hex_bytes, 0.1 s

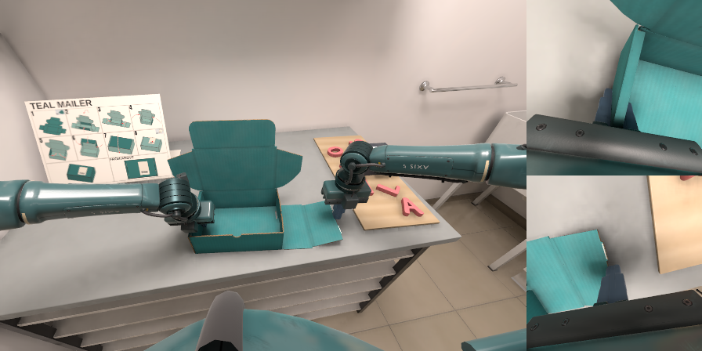R 218 484 378, 2 100 1, 100 -2 5, 0. L -184 498 357, -2 93 36, 100 0 7, 10. Base. Head -9 41. Camera 1361, 0 66 75, 100 0 0

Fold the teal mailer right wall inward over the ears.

7F77A0772800800800FFF800800800800800800EDC800800800800800
